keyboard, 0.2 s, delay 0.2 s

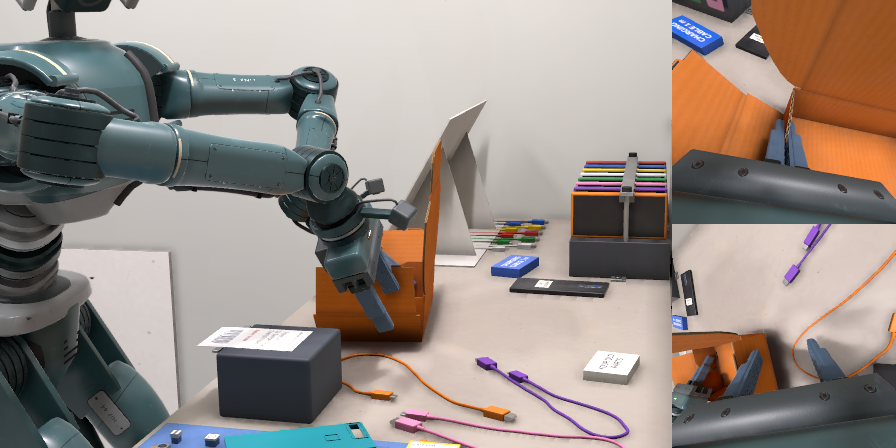R 51 351 1288, 39 85 35, -15 44 -89, 63. L 97 401 1590, 75 64 -13, -16 0 -99, 3. Base. Camera 432, -1 19 98, 100 3 0

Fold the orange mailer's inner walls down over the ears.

R> d5 f2 w27 i3 l1 x4 L> a1 s1 x3
